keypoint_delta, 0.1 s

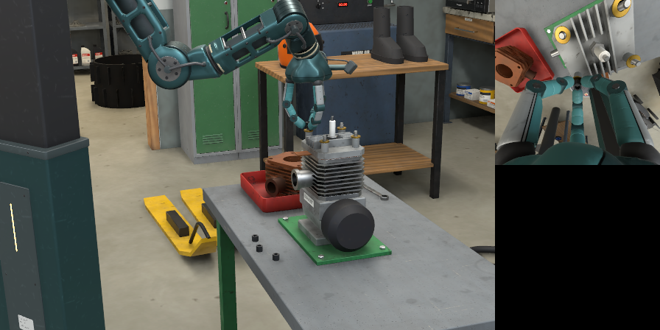R 123 403 1600, 0 100 -1, -60 -1 -80, 14, tips 0 -15 151, 14 8 152, -13 7 152. Base. Camera 664, -1 30 95, 100 3 0

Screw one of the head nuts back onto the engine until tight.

R501500501484500502514500498t500498501i499500500m504498499 B500500500
